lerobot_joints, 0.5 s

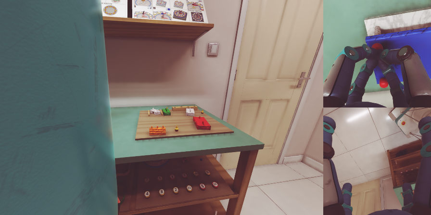R joints 20 146 6 99 -30 102 106, 273 -390 1246, 0 0 -100, 0 100 0, 126, tips 0 -73 123, 72 0 123, 0 72 123, -72 0 123. L joints 81 142 -112 89 113 -71 -34, 73 742 930, 0 -1 -100, -98 -19 0, 0, tips 0 5 119, 7 0 119, 0 -4 119, -7 0 120. Torso joints 397. Base. Head 60 16. Camera 124 80 1036, 49 83 -27, 86 -51 0
{"right_j1.pos": 20.5, "right_j2.pos": 146.2, "right_j3.pos": 5.9, "right_j4.pos": 99.4, "right_j5.pos": -29.9, "right_j6.pos": 102.2, "right_j7.pos": 106.4, "right_grip.pos": 100, "right_thumb_x.pos": 0.0, "right_thumb_y.pos": -72.6, "right_thumb_z.pos": 123.2, "right_index_x.pos": 72.4, "right_index_y.pos": 0.0, "right_index_z.pos": 123.3, "right_middle_x.pos": 0.0, "right_middle_y.pos": 72.4, "right_middle_z.pos": 123.3, "right_ring_x.pos": -72.4, "right_ring_y.pos": 0.0, "right_ring_z.pos": 123.3, "left_j1.pos": 81.2, "left_j2.pos": 142.3, "left_j3.pos": -112.0, "left_j4.pos": 89.2, "left_j5.pos": 112.6, "left_j6.pos": -71.2, "left_j7.pos": -33.6, "left_grip.pos": 0, "left_thumb_x.pos": 0.0, "left_thumb_y.pos": 5.5, "left_thumb_z.pos": 118.7, "left_index_x.pos": 6.6, "left_index_y.pos": 0.0, "left_index_z.pos": 119.3, "left_middle_x.pos": 0.0, "left_middle_y.pos": -4.4, "left_middle_z.pos": 119.1, "left_ring_x.pos": -6.8, "left_ring_y.pos": 0.0, "left_ring_z.pos": 120.0, "t1.pos": 396.5, "forward.pos": 0.0, "left.pos": 0.0, "turn_left.pos": 0.0, "pan.pos": 59.5, "tilt.pos": 15.9}

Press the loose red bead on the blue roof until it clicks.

{"right_j1.pos": 20.5, "right_j2.pos": 146.2, "right_j3.pos": 5.9, "right_j4.pos": 99.3, "right_j5.pos": -29.8, "right_j6.pos": 102.3, "right_j7.pos": 106.4, "right_grip.pos": 100, "right_thumb_x.pos": 0.0, "right_thumb_y.pos": -72.5, "right_thumb_z.pos": 123.2, "right_index_x.pos": 72.3, "right_index_y.pos": 0.0, "right_index_z.pos": 123.3, "right_middle_x.pos": 0.0, "right_middle_y.pos": 72.3, "right_middle_z.pos": 123.3, "right_ring_x.pos": -72.3, "right_ring_y.pos": 0.0, "right_ring_z.pos": 123.3, "left_j1.pos": 81.1, "left_j2.pos": 142.1, "left_j3.pos": -111.9, "left_j4.pos": 89.0, "left_j5.pos": 112.7, "left_j6.pos": -71.5, "left_j7.pos": -33.8, "left_grip.pos": 0, "left_thumb_x.pos": 0.0, "left_thumb_y.pos": -1.8, "left_thumb_z.pos": 116.0, "left_index_x.pos": -6.5, "left_index_y.pos": 0.0, "left_index_z.pos": 112.3, "left_middle_x.pos": 0.0, "left_middle_y.pos": 8.3, "left_middle_z.pos": 111.2, "left_ring_x.pos": 8.0, "left_ring_y.pos": 0.0, "left_ring_z.pos": 111.1, "t1.pos": 396.3, "forward.pos": -0.2, "left.pos": 0.0, "turn_left.pos": 0.0, "pan.pos": 59.4, "tilt.pos": 16.0}
